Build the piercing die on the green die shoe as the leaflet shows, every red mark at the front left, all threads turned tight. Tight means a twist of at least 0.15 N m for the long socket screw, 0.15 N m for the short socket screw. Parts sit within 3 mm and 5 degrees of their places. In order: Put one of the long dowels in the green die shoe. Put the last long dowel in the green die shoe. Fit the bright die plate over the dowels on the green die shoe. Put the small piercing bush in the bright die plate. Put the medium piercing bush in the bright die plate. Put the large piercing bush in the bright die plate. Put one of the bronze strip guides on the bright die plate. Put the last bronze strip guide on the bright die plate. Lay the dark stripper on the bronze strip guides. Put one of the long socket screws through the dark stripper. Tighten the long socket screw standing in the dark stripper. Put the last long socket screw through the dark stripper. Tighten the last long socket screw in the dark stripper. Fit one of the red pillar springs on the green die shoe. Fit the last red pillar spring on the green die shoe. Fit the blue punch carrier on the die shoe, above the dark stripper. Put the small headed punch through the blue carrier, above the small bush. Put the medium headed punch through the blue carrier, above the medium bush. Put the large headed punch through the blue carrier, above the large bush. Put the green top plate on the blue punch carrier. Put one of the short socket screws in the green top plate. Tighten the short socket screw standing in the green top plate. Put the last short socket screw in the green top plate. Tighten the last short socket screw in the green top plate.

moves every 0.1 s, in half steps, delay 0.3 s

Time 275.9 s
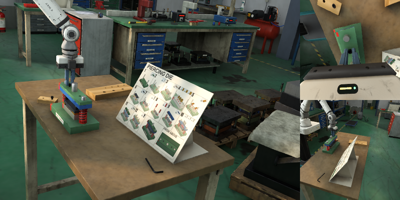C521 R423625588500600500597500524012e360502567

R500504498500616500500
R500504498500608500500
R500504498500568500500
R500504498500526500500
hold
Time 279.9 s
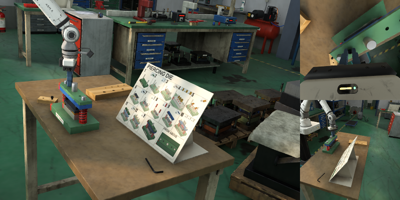C521 R423626588500600500509500400012e360502567

R500500500502616500500
R500500500500618500500
R500500500500620500500
R500500502502620500500
R500500502502620500500
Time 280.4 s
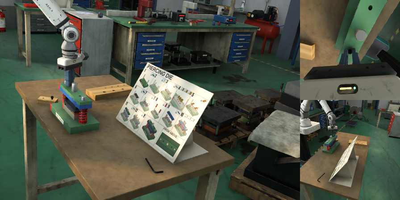C521 R423626588500600500435500424012e360502567

R500500502502620500500
R500500502500620500500
R500500502500620500500
R500500502502620500500
R502500502502620500500
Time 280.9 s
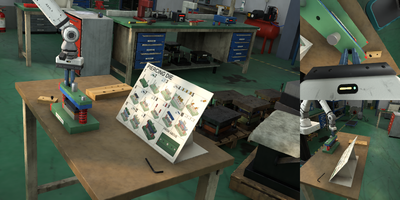C521 R423626588500600499407500537012e360502567

R502500502502620500500
R502500500500620498500
R502500500500620498500
R502498500502620500500
R502498500502620500500
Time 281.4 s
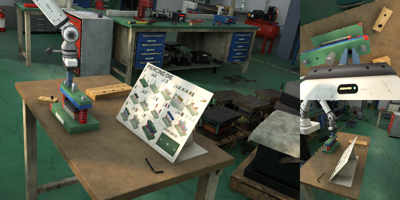C521 R423626588500600500482500598012e360502567

R502498500500620498500
R502498500500620498500
R502498500502620500500
R502498500502620500500
R502498500500620498500
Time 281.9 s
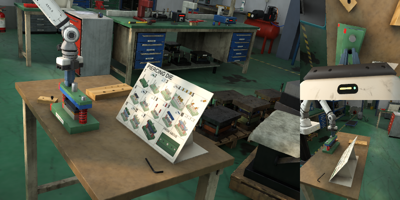C521 R423626588500600500581500559012e360502567

R500498500500620498500
R500498500500620498500
R500498500502620500500
R500498500502612500500
R500498500500570500500
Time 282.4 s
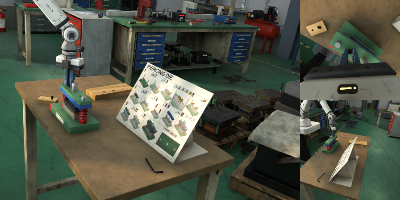C521 R423626588500600500583500444012e360502567

R500498500500526500500
hold
hold
hold
hold
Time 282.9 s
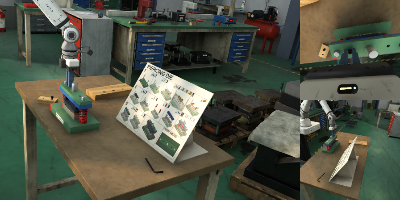C521 R423626588500600500552500414012e360502567

hold
R500496500
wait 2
R500496500500500500510
R500496500500490500509
R500496500500450500500
R498500500500406500500
R498500500500384500500
R498500500500380500500
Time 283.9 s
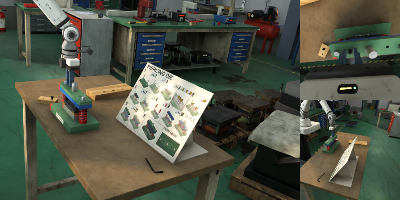C521 R423625588500600500564500424021e360502567

R500500498500380500500
R500500498500380500500
R500500500500380500500
R500500500498380498500
R500500500498380498500
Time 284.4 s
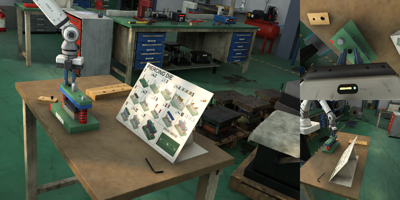C521 R423626588500600500597500523021e360502567

R498500500500380500500
R500498500500380502500
R500498500498380500500
R500500500498380500500
R498500500500380500500
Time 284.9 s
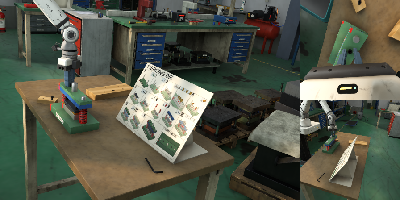C521 R423626588500600500521500598021e360501567

R500500500500380500500
R500500500500380500500
R500500500498380500500
R500500500498380500500
R500498500500380500500
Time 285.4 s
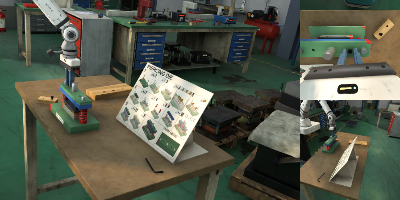C521 R423626588500600500421500562021e360501567

R500498500500380500500
R500500498500380500500
R500500500500380500500
R500500500500380498500
R500500500500380498500
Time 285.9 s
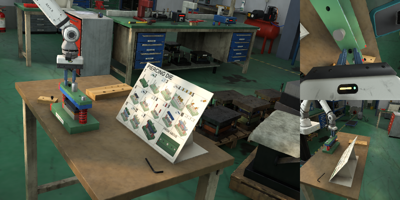C521 R423626588500600500410500456021e360502567

R498500500498380500500
R500500500498388500479
R500500500500430500500
hold
R500498500500496500500
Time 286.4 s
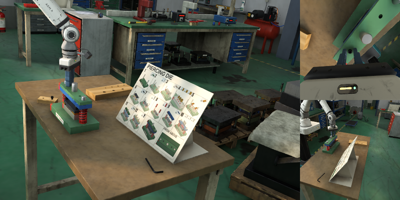C521 R423626588500600500499500400021e360502567

R500498500500508500500
R500498500500550500500
R500498500500596500500
R500498500502616500500
R500498500502620500500
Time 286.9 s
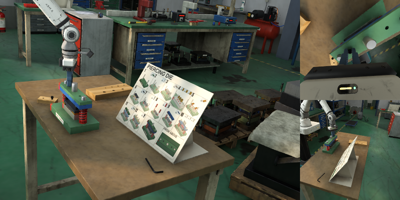C521 R423626588500600500494500400012e360502567

R500498500500620500500
R500498500500620500500
R500498502500620500500
R500498502500620500500
R500498502502620500500
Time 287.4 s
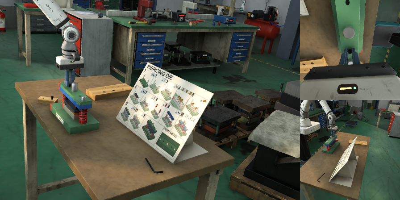C521 R423626588500600500408500460011e360502567

R500498502502620498500
R500498502500620500500
R502498502502620500500
R502498500502620500500
R502498500502620500500
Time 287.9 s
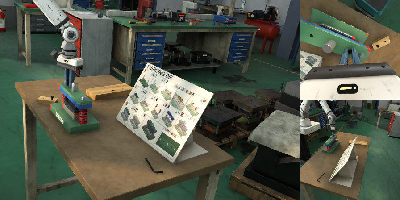C521 R423626588500600500424500565011e360502567

R502498500500620500500
R502498500500620498500
R502498500502620498500
R502498500502620498500
R502498500500620500500
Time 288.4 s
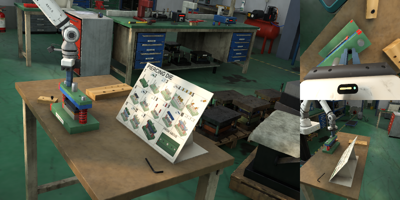C521 R423626588500600500537500593011e360502567

R502496500500620500500
R502496500502620498500
R500496500502620498500
R500496500500620500500
R500496500500620500500
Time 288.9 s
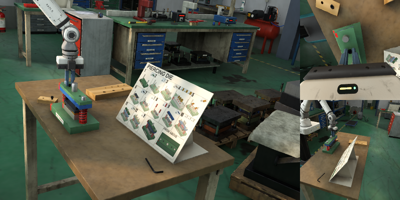C521 R423626588500600500598500519011e360502567

R500496500500620498500
R500496500500612498500
R500496500500570500500
R500496500500526500500
hold
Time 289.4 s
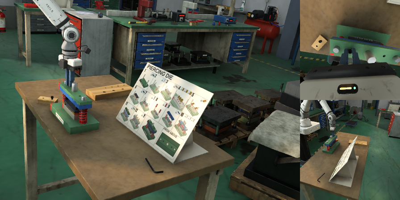C521 R423626588500600500556500417011e360502567

hold
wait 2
R500496500500498500510
R500496500500490500500
R498498500500450500500
R498500500500406500500
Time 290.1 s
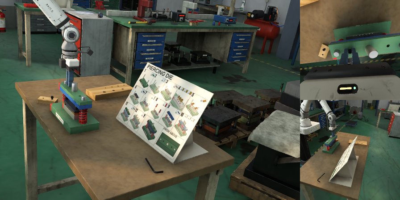C521 R423626588500600500552500415015e360502567

R500500500500384500500
R500500498500380500500
R500500498500380500500
R498500500500380500500
R498500500500380500500
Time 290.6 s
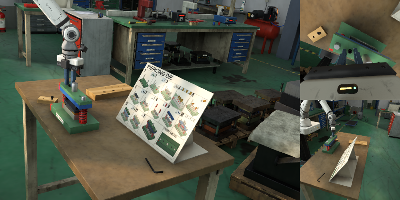C521 R423625588500600500598500479021e360501567

R500500500500380500500
R500500500498380500500
R500500500498380500500
R500500500500380500500
R500498500500380500500
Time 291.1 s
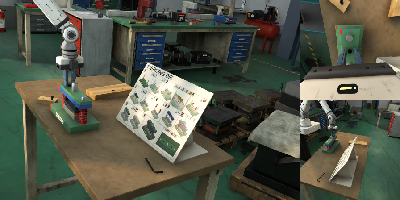C521 R423626588500600500561500579021e360501567

R500498500500380500500
R498500500498380500500
R500500500498380500500
R500500500500380500500
R500500500500380500500
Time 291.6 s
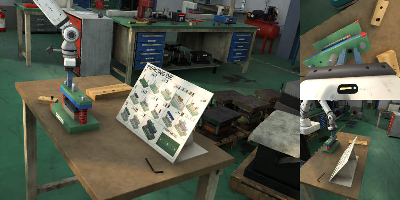C521 R423626588500600500456500590021e360501567

R500500498500380500500
R500500500500380500500
R500500500500380500500
R498498500498380498500
R498498500498380498500
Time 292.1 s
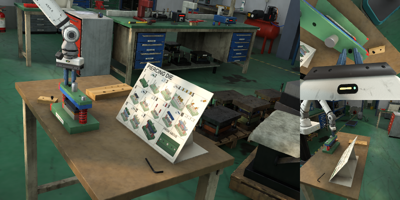C521 R423626588500600500400500499021e360502567

R500498500500380500500
R502500500500380500500
R500500500500380500500
R498500500500388500478
R500500500500430500500
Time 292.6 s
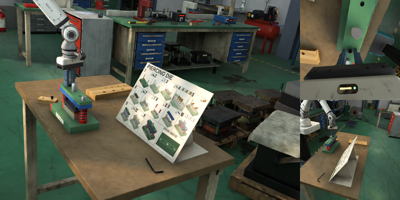C521 R424626588500600500468500405021e360501567

hold
R500500500
R500500500500508500500
R500500500500550500500
R500500500500596500500
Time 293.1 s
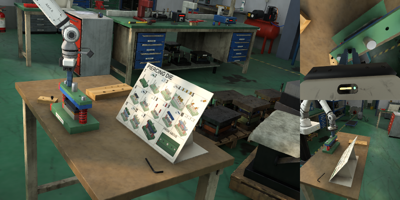C521 R423626588500600500509500400012e360502567

R500500500500616500500
R500500500500618500500
R500500500500620500500
R500500500500620500500
R500498500502620500500
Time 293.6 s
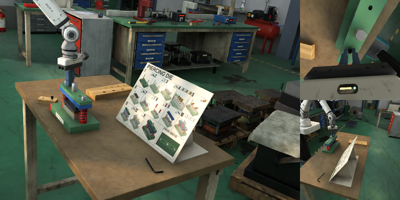C521 R423626588500600500435500424012e360502567

R500498500502620500500
R500498502500620500500
R500498502500620500500
R500498500500620500500
R500498500502620500500
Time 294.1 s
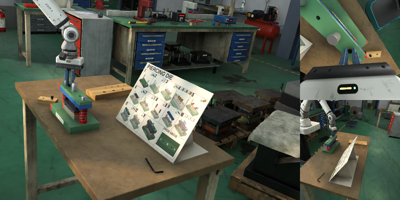C521 R423626588500600500403500526012e360502567

R502498500502620498500
R502498500500620500500
R502498500500620500500
R502498500500620500500
R502498500502620498500
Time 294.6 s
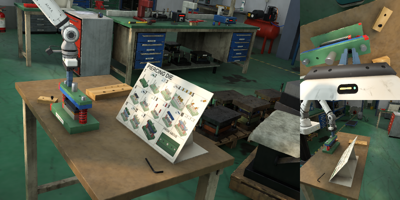C521 R423626588500600500481500598012e360502567

R502498500502620498500
R502498500500620500500
R502498500500620500500
R500498500500620498500
R500498500500620498500
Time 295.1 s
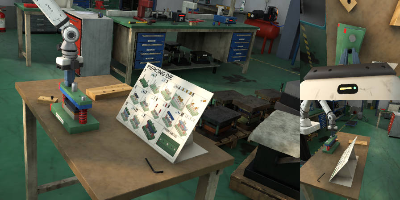C521 R423626588500600500580500560012e360502567

R500498500502620500500
R500498500502618500500
R500498500500618500500
R500498500500612500500
R500498500500572500500
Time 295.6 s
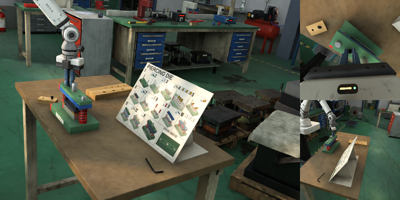C521 R423626588500600500583500445012e360502567

hold
hold
hold
R500498500500500500510
R500498500500492500509
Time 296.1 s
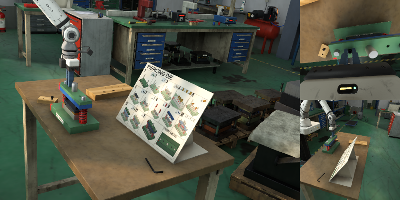C521 R423626588500600500553500415012e360502567

R500498500500450498500
R500498500500406500500
R498500500500384500500
R500500500500380500500
R500500498498380500500
R500498500498380500500
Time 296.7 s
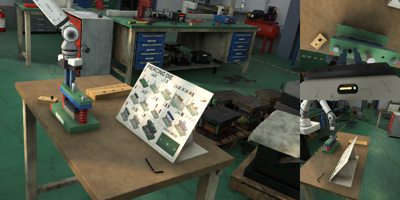C521 R423626588500600500591500458021e360502567

R498500500500380500500
R498500500500380500500
R500500500500380500500
R500498500500380500500
R500500500498380500500
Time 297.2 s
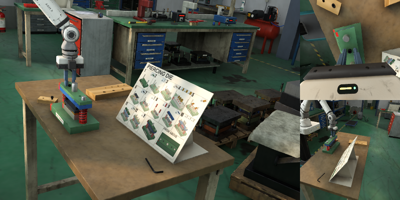C521 R423626588500600500570500572021e360501567

R500500500498380500500
R500500500500380500500
R500500498500380500500
R500498498498380500500
R500498500498380500500
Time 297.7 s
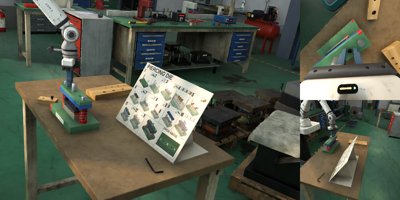C521 R423626588500600500476500597021e360502567

R500500502500380500500
R498500500500380500500
R498500500500380500500
R500500500500380500500
R500500500498382498500
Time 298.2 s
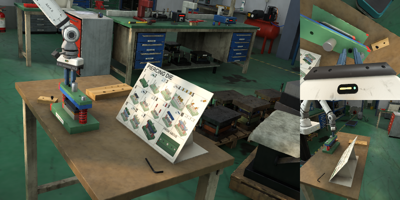C521 R423626588500600500402500521021e360501567

R500500498498382498500
R500498500500380500500
R500498500500380500500
R500500500500380500500
R500500500498388500479
